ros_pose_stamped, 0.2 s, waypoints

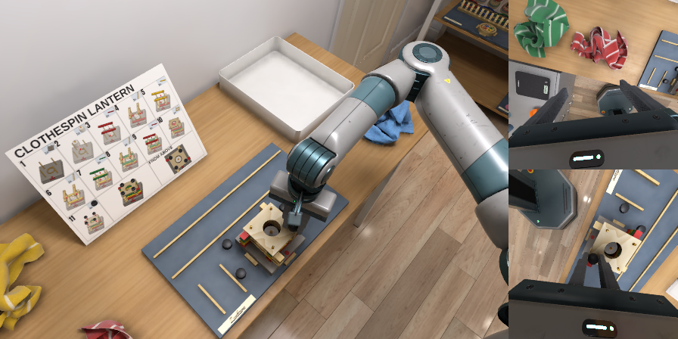R 470 -281 119, 0 0 -100, 100 -9 0, 25. L 677 244 304, 0 0 -100, 0 -100 0, 128. Base. Camera 444 99 898, 18 -52 -83, -93 -37 3
right_pose: {position: {x: 0.4705, y: -0.2812, z: 0.1194}, orientation: {x: -0.739, y: -0.674, z: 0.000, w: 0.001}}
right_gripper: {position: 0.0254}
left_pose: {position: {x: 0.6774, y: 0.2444, z: 0.3041}, orientation: {x: -1.000, y: -0.001, z: 0.001, w: 0.000}}
left_gripper: {position: 0.1280}
base: {forward: 0.0000, left: 0.0000, turn_left: 0.000}

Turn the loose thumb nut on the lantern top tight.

right_pose: {position: {x: 0.4700, y: -0.2823, z: 0.1185}, orientation: {x: -0.909, y: -0.417, z: 0.000, w: 0.001}}
right_gripper: {position: 0.0000}
left_pose: {position: {x: 0.6774, y: 0.2444, z: 0.3039}, orientation: {x: -1.000, y: -0.001, z: 0.001, w: 0.001}}
base: {forward: 0.0000, left: 0.0000, turn_left: -0.001}
